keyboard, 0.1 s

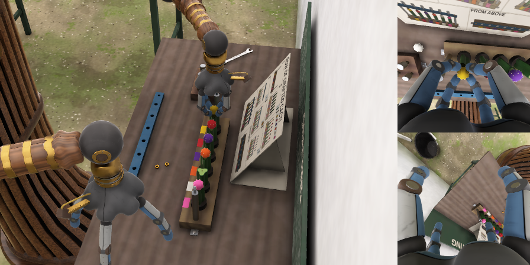R -195 948 644, 0 100 0, 17 0 99, 195, tips 0 -110 179, 109 0 179, 0 109 179, -109 0 179. L 34 1184 1302, 0 100 0, 65 1 -76, 25, tips 0 21 179, 22 0 179, 0 -24 178, -22 0 179. Base. Camera 1328, -1 71 71, 100 2 0

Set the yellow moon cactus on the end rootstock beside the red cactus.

L> f1 x15
